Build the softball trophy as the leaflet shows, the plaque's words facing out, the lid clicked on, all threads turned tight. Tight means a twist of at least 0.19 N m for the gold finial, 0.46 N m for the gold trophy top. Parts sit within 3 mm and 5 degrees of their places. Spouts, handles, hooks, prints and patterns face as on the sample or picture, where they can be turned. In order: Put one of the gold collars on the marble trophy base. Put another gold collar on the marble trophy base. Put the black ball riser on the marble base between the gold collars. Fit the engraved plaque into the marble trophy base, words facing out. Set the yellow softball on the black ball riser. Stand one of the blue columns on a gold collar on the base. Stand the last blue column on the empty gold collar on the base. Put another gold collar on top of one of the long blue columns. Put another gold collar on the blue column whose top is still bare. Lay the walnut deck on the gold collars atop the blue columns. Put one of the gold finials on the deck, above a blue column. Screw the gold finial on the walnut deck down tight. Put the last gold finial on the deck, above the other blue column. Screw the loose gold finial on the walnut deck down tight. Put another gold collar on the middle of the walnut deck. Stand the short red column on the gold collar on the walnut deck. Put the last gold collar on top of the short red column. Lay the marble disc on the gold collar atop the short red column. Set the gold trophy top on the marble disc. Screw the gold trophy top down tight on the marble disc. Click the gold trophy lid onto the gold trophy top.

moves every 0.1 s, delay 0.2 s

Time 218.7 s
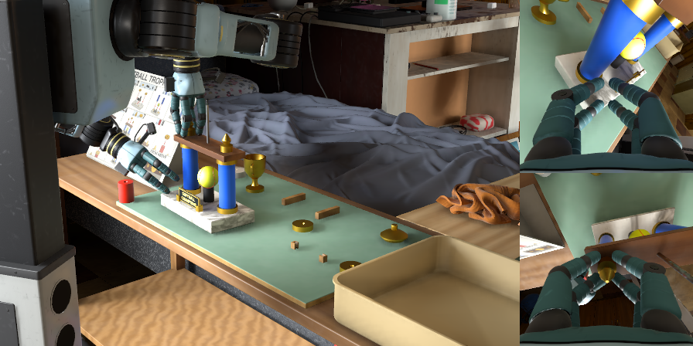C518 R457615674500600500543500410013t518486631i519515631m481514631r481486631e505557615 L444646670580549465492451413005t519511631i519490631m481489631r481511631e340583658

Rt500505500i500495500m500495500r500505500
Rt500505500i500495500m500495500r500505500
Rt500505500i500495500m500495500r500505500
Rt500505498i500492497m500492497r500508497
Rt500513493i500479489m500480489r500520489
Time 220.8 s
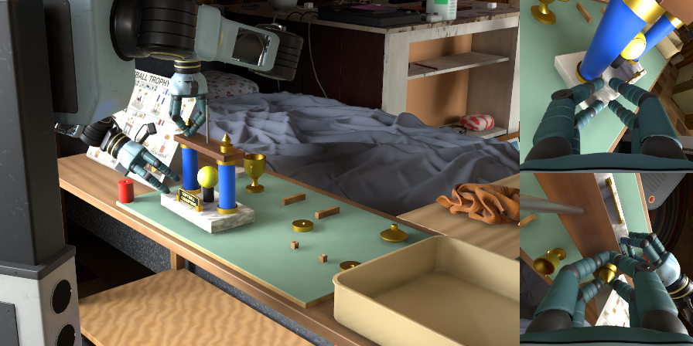C518 R457615674500600500401500485000t519499628i519505631m481504630r481497630e505562614 L444646669580549465492451413005t519511631i519490631m481489630r481511631e340583658

R499499500500579500500
R499499500500579500500 Lm500481505
R499499500500579500500
R499499500500578500500
R499499500500578500500e496509499
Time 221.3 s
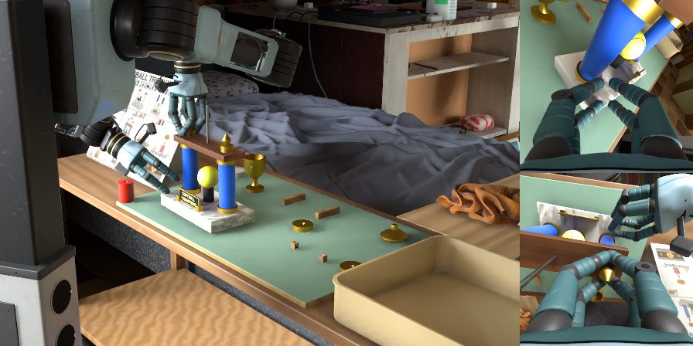C518 R457615673500600500435500576000t519499628i519507632m481504630r481497630e504565613 L444646669580550465492451413005t519511631i519490631m481489631r481511631e339583658

R499499500501578500500
R500499500501579500500
R500499500501579500500
R500499500500579500500 Lm500481505
R500499500500578500500i500456459e493510500
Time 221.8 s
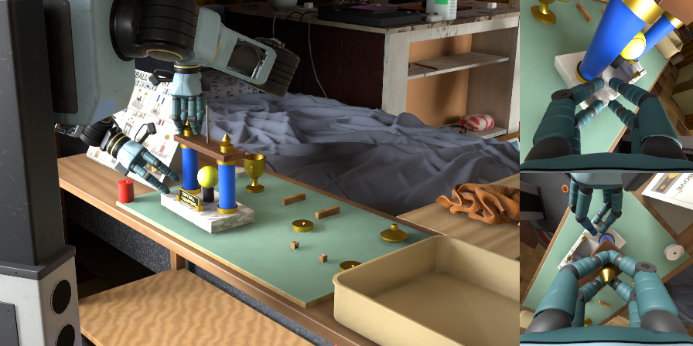C518 R457615673500600500531500595000t519499628i519507632m481504630r481497630e502569613 L444646669580549465492451413005t519511631i519490631m481489631r481511631e339583658

R500499500500578500500
R500499500500578500500m500460462
R500499500500579500500t499524482
R500499500499579500500
R501499500499567499500
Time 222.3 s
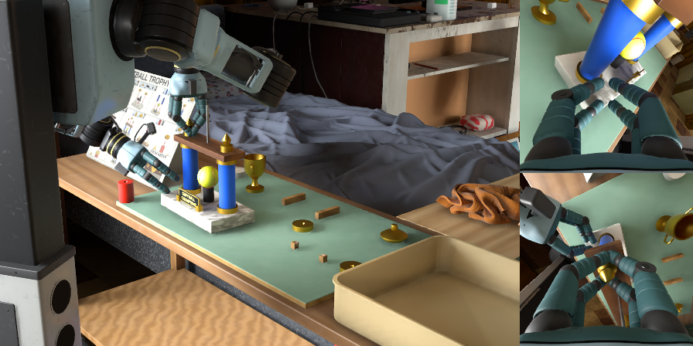C518 R457615673500600500597500523000t519500628i519507632m481504630r481497630e500574612 L444645670580549465492451413005t519511631i519490631m481489631r481511631e340583658

R501499499499545499500
R501499499
R500499499500509500500t499520487i500461467m500464470r500534471 Lm500481504
Rt499518489i500463471m500467474r500532475
Rt499520487i500460467m500464470r500535471
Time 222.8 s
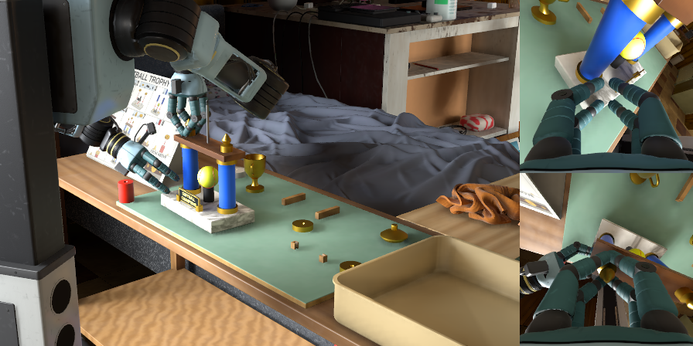C518 R457615674500600500585500448000t519500627i519507632m481504630r481497630e497578611 L444645670580549465492451413005t519511631i519490631m481489631r481511631e340583658

Rt499523484i500457462m500461465r500537466
Rt499520486i500460466m500464469r500534470
Rt499506495i500477484m500480486r500518487
Rt499489502i500501496m500504498r500494499
Rt499483504i500510499m500513501r500485502
Ri500513501m500514502r500485502
Rt500488503i500513502m500514502r500485502
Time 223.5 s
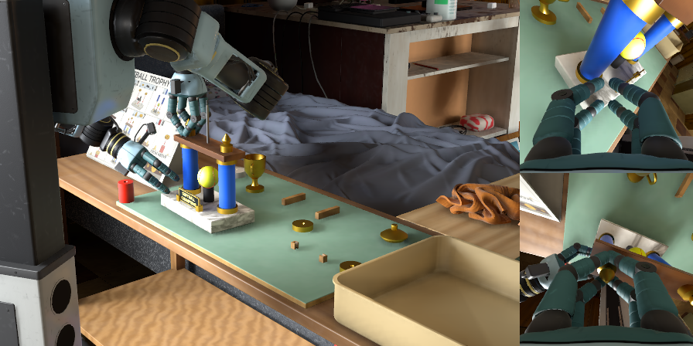C518 R457615674500600500584500446000t519498627i519505630m481504629r481497629e497579611 L444646670580549465492451413005t519511631i519490631m481489631r481511631e339583658

Rt500496501i500506501m500506501r500494501
Rt500499500i500502500m500502500
R501500500500488500500t500501500r500501500e504494501
R501500500500466500500
R501500499500445500500
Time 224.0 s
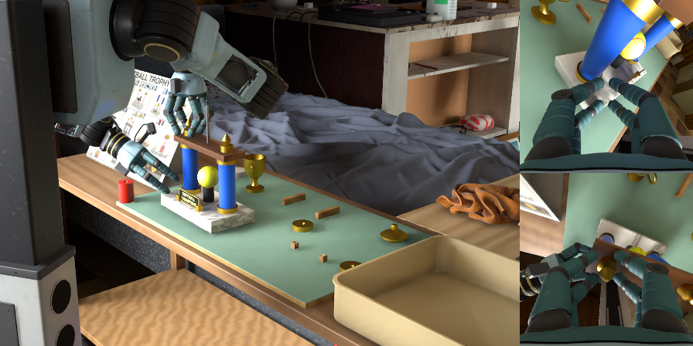C518 R457614674500600500584500446021t518481632i519518631m481518631r481481631e496578611 L444645670580549465492451413005t519511631i519490631m481489631r481511631e340583658

R501500499500431500500
R500500499500425500500
R500500500500423500500
R500500500500422500500e508485503
R501500500500422500500 Lm500481503
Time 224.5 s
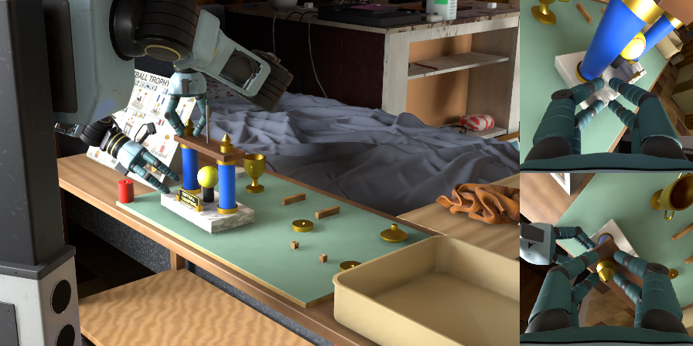C518 R457615673500600500600500507020t518482632i519518631m481518631r481482631e499575612 L444645670580549465492451413005t519511631i519490631m481489631r481511631e340583658

R500500500500422500500
R500500499499422501500
R500500499499422500500 Lm500481504
R500499500500422500500
R500499500500422500500e505487503
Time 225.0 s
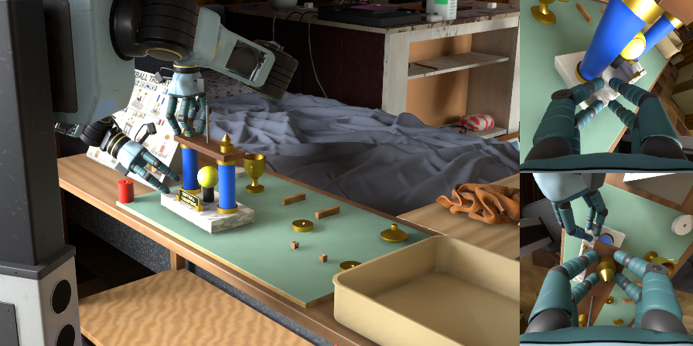C518 R457615674500600500547499588020t518482632i519518631m481518631r481482631e502570613 L444646669580549465492451413005t519511631i519490631m481489631r481511631e340583658

R500499500500422500500
R500500500500422500500
R500500500499422500500 Lm500482505
R500500500499422500500
R500500500499422500500
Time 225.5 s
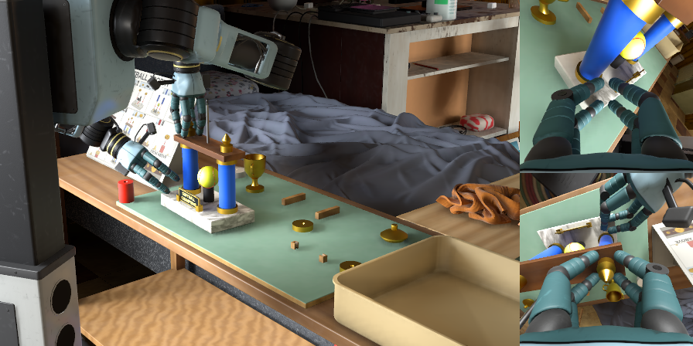C518 R457614674500600501449500586020t518482632i519518631m481518631r481482631e504565613 L444646669580549465492451413005t519511631i519490631m481489631r481511631e340583658

R500500500500422500500
R501500499500421500500e503489502
R500500499500421500500
R500500499500421500500
R500499499500422500500
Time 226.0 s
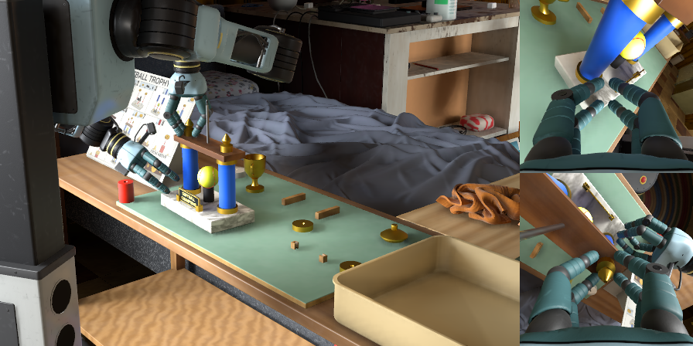C518 R457615674500600500400500502020t518482632i519518631m481518631r481482631e505562614 L444646669580549465492451413005t519511631i519490631m481489631r481511631e339583658

R500500500500422500500
R500499500500422500500
R500500500500422500500
R500500499500422500500e501491502
R500500500500422500500
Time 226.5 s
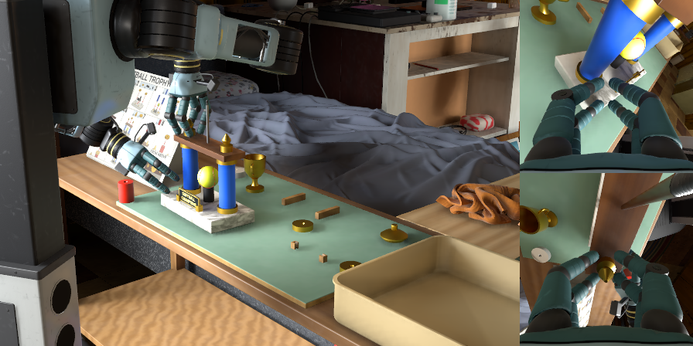C518 R457615674500600500446500416020t518482632i519518631m481518631r481482631e505559614 L444646669580549465492451413005t519511631i519490631m481489631r481511631e339583658

R500500500500434500500
R500500500500455500500
hold
hold
hold
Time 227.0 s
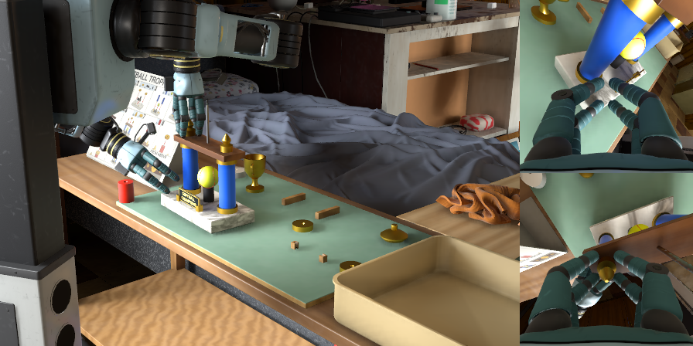C518 R457615674500600500535500406020t518482632i519518631m481518631r481482631e506557615 L444646669580549465492451413005t519511631i519490631m481489631r481511631e339583658

hold
hold
Rt500506499i500496500m500495500r500505500
hold
Rt500506500i500496500m500495500r500505500
Rt500505500i500496500m500495500r500505500
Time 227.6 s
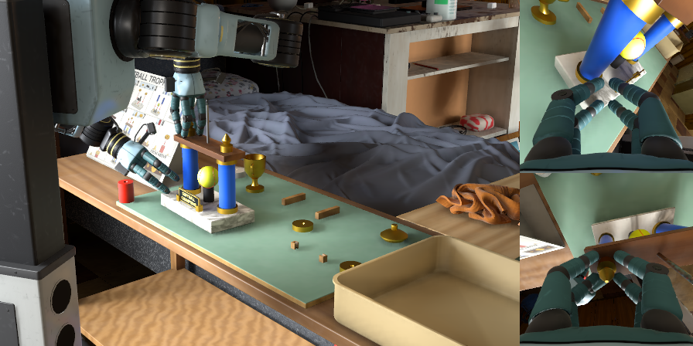C518 R457615674500600500543500410018t518483631i519517631m481517631r481483631e506556615 L444646669580549465492451413005t519511631i519490631m481489631r481511631e339583658

Rt500504500i500496500m500495500r500505500
Rt500505500i500496500m500495500r500505500 Lm500482505
Rt501500500i500496500m500495500r500505500
Rt500499500i500496500m500495500r500505500
Ri500496500m500495500r500504500
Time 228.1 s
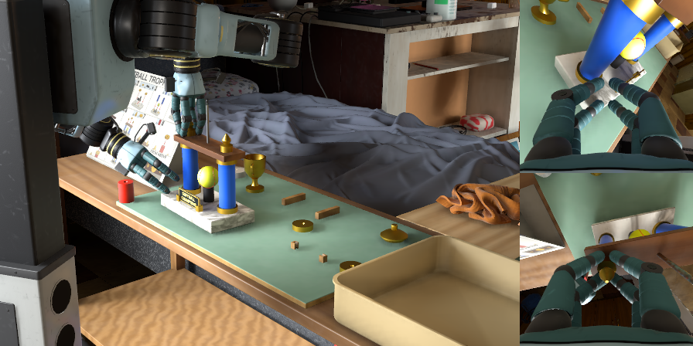C518 R457615674500600500543500409005t518491631i519511631m481510631r481490631e506556615 L444646670580549465492451413005t519511631i519490631m481489631r481511631e339583658

Rt500501500i500499500m500498500r500501500
Rt500514493i500482490m500481489r500519489
Rt500525485i500467476m500466474r500534474 Lm500482504
Rt500530479i500459464m500458461r500542461
Rt500526481i500461465m500460462
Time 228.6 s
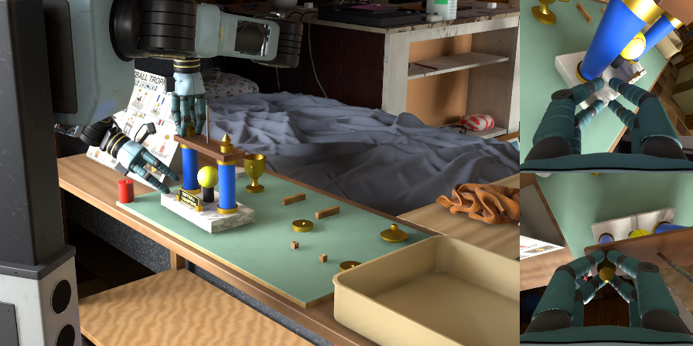C518 R457615674500600500542500409000t519493630i519508631m481506631r481494631e506556615 L444645670580549465492451413005t519511631i519490631m481489632r481511631e339583658

R500498499500512500500m500460463
R500498499500534500500
R500498499500555500500
R500498499500569500500t499523483i500462466r500539463 Lm500481504
R500498499500575500500e498505500
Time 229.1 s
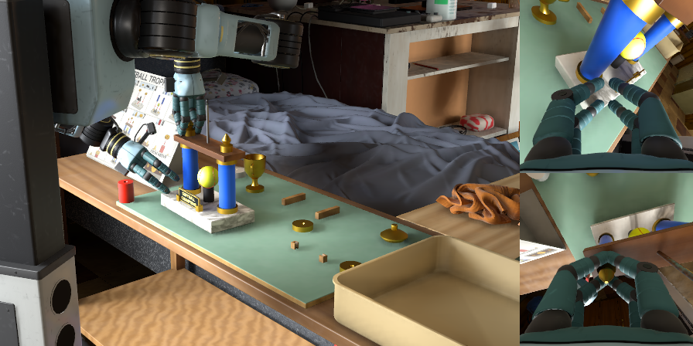C518 R457615674500600500533500406000t519498627i519505629m481503630r481496630e506557615 L444646670580549465492451413005t519511631i519490631m481489631r481511631e339583658

R500498500500577500500t499522485r500540463
R500498499500578500500m500462464
R500498499500578500500
R499499499500578500500t499522484i500461465e498505500 Lm500481503
R499499499500578500500
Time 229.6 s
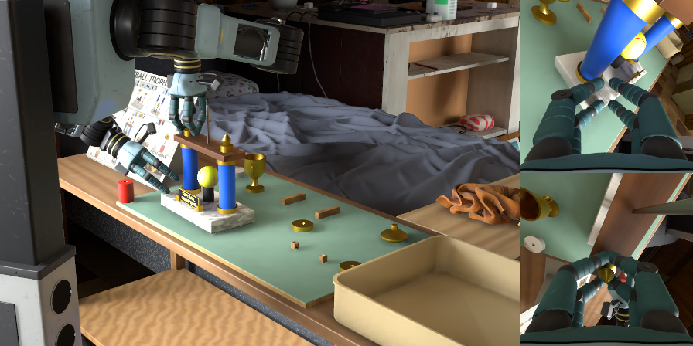C518 R457615674500600500443500418000t519499627i519506630m481503630r481496630e505559614 L444646670580549465492451413005t519511631i519490631m481489631r481511631e339583658

R499498499500579500500t499521485
R499498499500579500500 Lm500481504
R499498500500579500500i500461464
R500499500500578500500
R499498500500578500500e497507500
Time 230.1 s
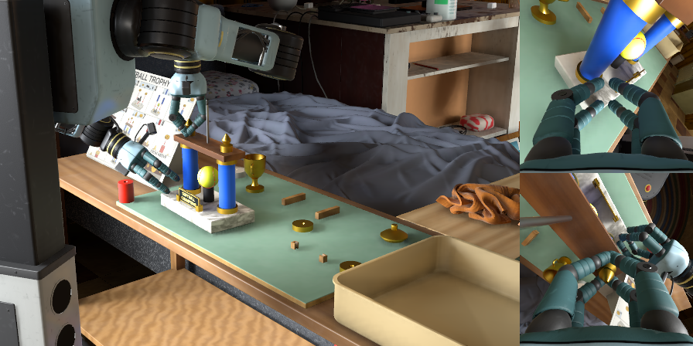C518 R457615674500600500400500505000t519500626i519506630m481503630r481496630e505562614 L444646669580549465492451413005t519511631i519490631m481489630r481511631e340583658

R500499499500578500500
R499498500500579500500i500459463 Lm500481505
R499499500500579500500
R499499500500578500500m500463465
R500499500500578500500
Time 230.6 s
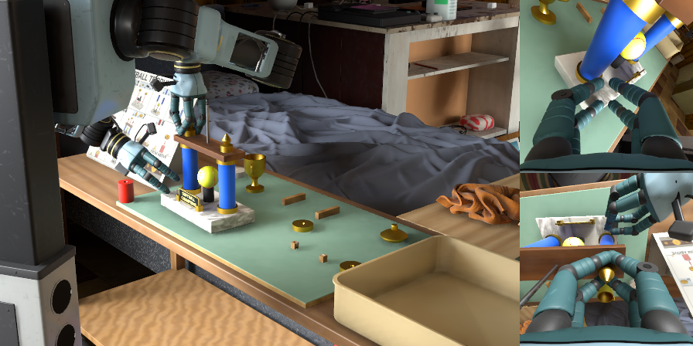C518 R457615674500600500452500588000t519500626i519507631m481502629r481496630e504565613 L444646669580549465492451413005t519511631i519490631m481489630r481511631e339583658

R500498500500578500500e496509498
R500498500500578500500
R500499499500579500500r500541462
R500498500501579499500
R499499499500579499500
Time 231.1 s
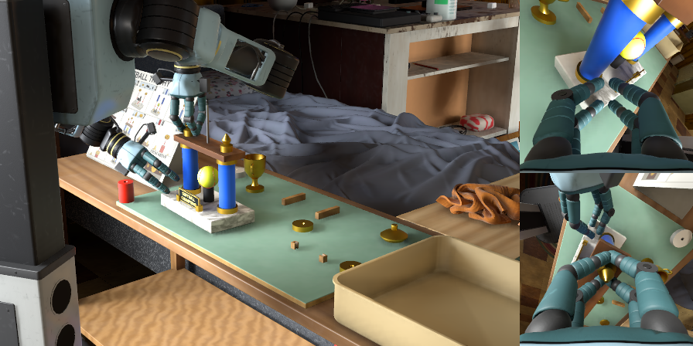C518 R457615674500600500550501587000t519500626i519507631m481502629r481495631e502570613 L444646669580549465492451413005t519511631i519490631m481489631r481511631e339583658

R500499500500578499500e493511499
R500499500500578500500r500541461
R500498500500578500500
R500498499500566500500m500464467
R499498499500545500500
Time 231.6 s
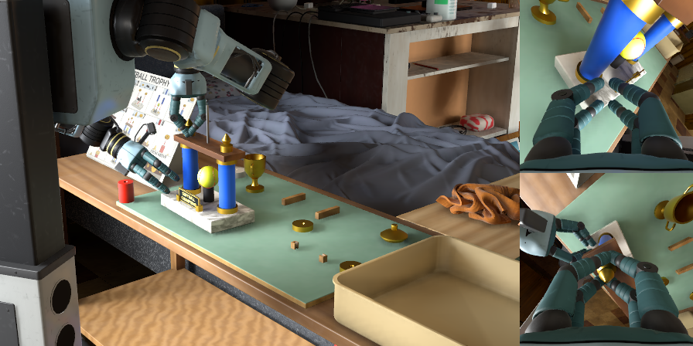C518 R457615674500600500600500502000t519500626i519507631m481501628r481495631e499574612 L444646669580549465492451413005t519511631i519490631m481489631r481511631e340583658

hold
Rt499519487i500461466m500466470r500540464
R500498500t499514492i500467475m500473479r500534474
Rt499513493i500468477m500474481r500533476 Lm500481505
Rt499514492i500468476m500472479r500535473
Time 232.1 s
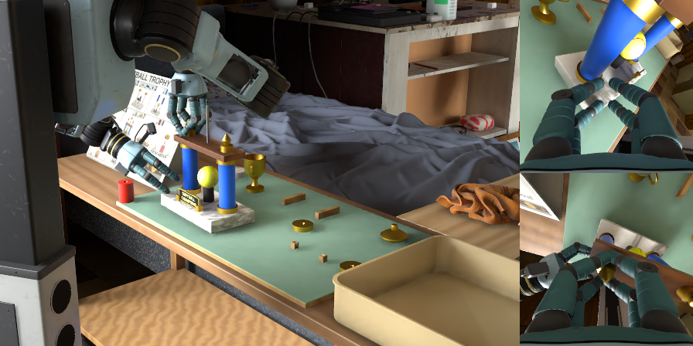C518 R457615674500600500584500446000t519500626i519507631m481500628r481494631e497578611 L444646670580549465492451413005t519511631i519490631m481489631r481511631e339583658

Rt499511494i500471479m500475482r500532476
Rt499500500i500485490m500491494r500516489
Rt499487504i500503498m500510501r500496497
Rt499482505i500511500m500517503r500489499
Rt499483505i500512501m500516503r500488501
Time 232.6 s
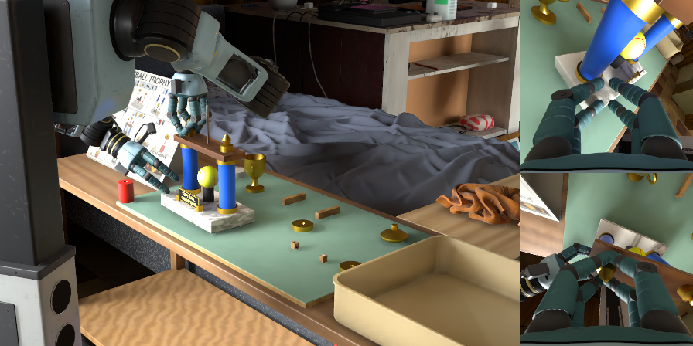C518 R457615674500600500584500446000t519500626i519507631m481501628r481493632e497578611 L444645670580549465492451413005t519511631i519490631m481489631r481511631e339583658

R500499499t499489503i500512502m500514503r500488502
Rt500497501i500505501m500507501r500495501
Rm500502500
R500500499500488499500i500499500m500499500 Lm500482504
R500500500500466500500i500499500
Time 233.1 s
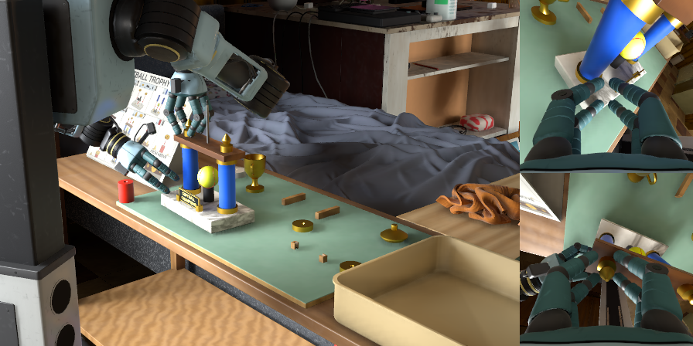C518 R457614674500600500584500446021t518481632i519518631m481519631r481482631e497578611 L444645670580549465492451413005t519511631i519490631m481489631r481511631e340583658

R500500500500445500500e508487503
R501500500500431500500
R501500499500424500500
R500500499500422500500
R500500499500421500500
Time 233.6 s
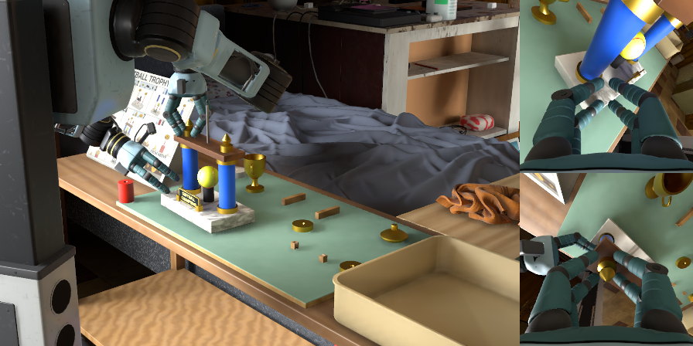C518 R457615674500600500599500487020t519482632i519518631m481518631r481482631e499575612 L444645670580549465492451413005t519511631i519490631m481489631r481511631e340583658

R500499500500422500500
R500499500500422500500
R501500500500422500500e506486503
R501500499499421500500
R501500499499421500500
